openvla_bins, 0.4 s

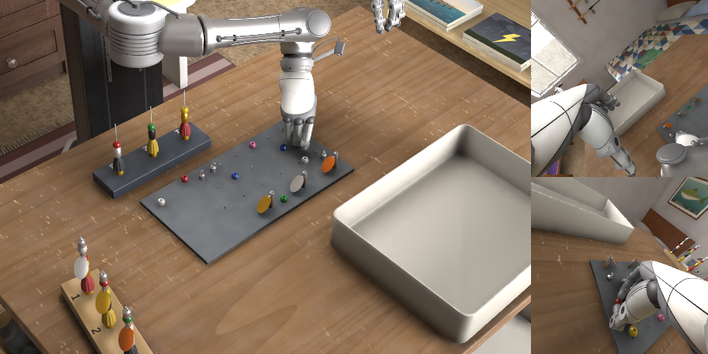R 78 -70 1799, 2 74 67, -5 67 -74, 3, tips 17 37 122, 19 65 123, 7 47 77, -10 43 68. L 176 -305 1601, -5 72 69, -56 -59 58, 104, tips 9 10 133, 25 -112 135, 6 -113 135, -11 -113 131. Camera 1203, 5 -72 -69

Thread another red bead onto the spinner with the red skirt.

112 103 102 129 117 118 1 128 128 128 128 128 128 128 128 126 128 128 127 128 128 128 128 128 128 255 128 128 128 128 128 128 128 128 128 128 128 128
